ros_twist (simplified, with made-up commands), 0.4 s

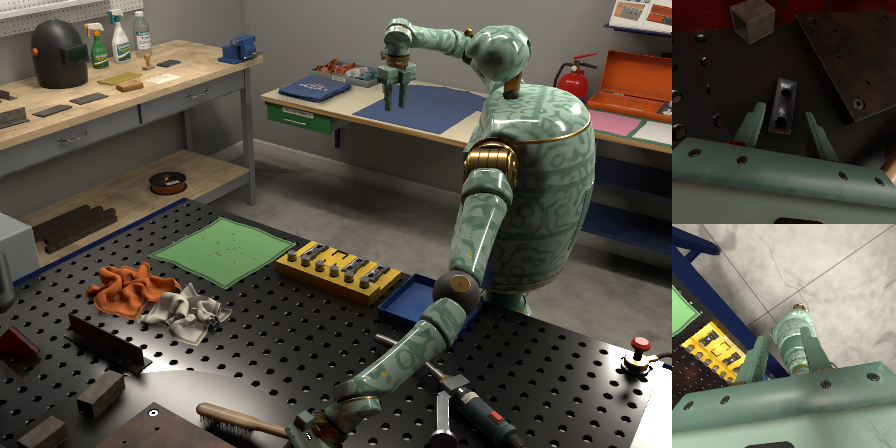R 406 -287 366, 0 -1 -100, -58 -81 0, 42. L 295 874 35, 54 54 -64, 72 -70 1, 47. Base. Camera -92 1675 1026, 29 -84 -47, -94 -33 1

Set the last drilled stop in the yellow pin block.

right_twist: {linear: {x: 0.000, y: 0.000, z: 0.000}, angular: {x: 0.00, y: 0.00, z: 0.00}}
right_gripper: {position: 0.042}
left_twist: {linear: {x: 0.001, y: 0.000, z: -0.026}, angular: {x: 0.00, y: 0.00, z: 0.00}}
left_gripper: {position: 0.047}
cmd_vel: {linear: {x: 0.000, y: 0.000}, angular: {z: 0.000}}
